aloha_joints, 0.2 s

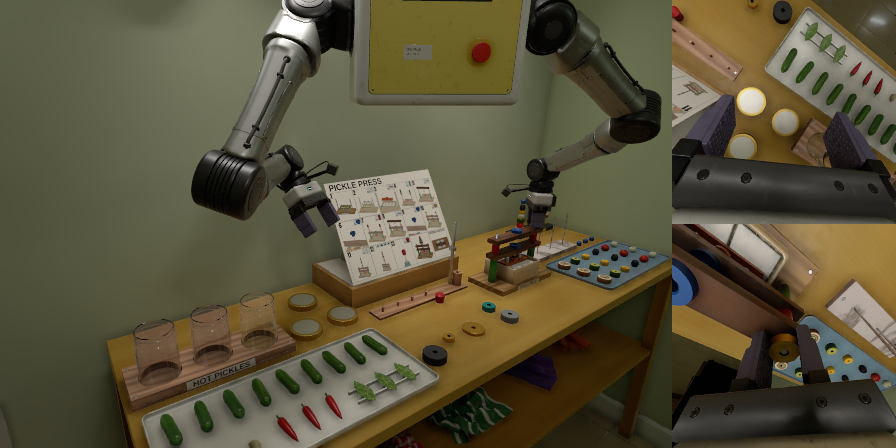R joints 20 60 -53 81 63 -60 119, 400 -491 178, 0 0 -100, 98 -21 0, 29. L joints -41 21 1 135 53 -104 76, 93 214 279, -35 -51 -79, -84 55 2, 94. Torso joints 741. Base. Camera -874 232 594, 95 -5 -31, -5 -100 0
[-0.716, 0.375, 0.021, 2.350, 0.929, -1.815, 1.332, 1.00, 0.353, 1.041, -0.920, 1.406, 1.091, -1.041, 2.085, 0.30, 0.741, 0.000, 0.000, 0.000]

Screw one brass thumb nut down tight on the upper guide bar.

[-0.716, 0.375, 0.020, 2.350, 0.929, -1.815, 1.333, 1.00, 0.354, 1.041, -0.920, 1.406, 1.091, -1.041, 2.083, 0.46, 0.741, 0.000, 0.000, 0.000]
